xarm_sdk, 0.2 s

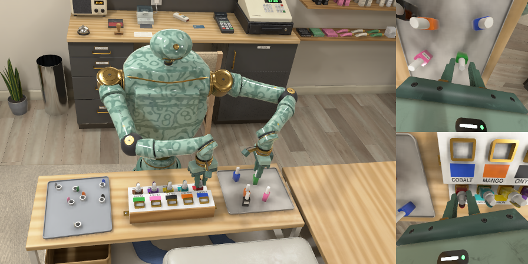R 436 137 76, 0 0 -100, 26 -96 0, 22. L 382 401 71, 0 0 -100, -100 4 0, 32. Base. Camera 1553 -163 1268, -76 18 -62, 15 98 9
right.set_servo_cartesian([436.3, 136.7, 76.0, 179.9, -0.3, 15.3])
right.set_gripper_position(169)
left.set_servo_cartesian([381.5, 400.7, 70.6, 179.9, 0.0, -92.3])
left.set_gripper_position(246)
base.move(0.0, 0.0, 0.0)

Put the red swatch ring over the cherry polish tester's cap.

right.set_servo_cartesian([436.2, 137.8, 71.8, 179.9, -0.4, 15.3])
right.set_gripper_position(3)
left.set_servo_cartesian([381.5, 401.4, 70.1, 179.9, 0.0, -92.3])
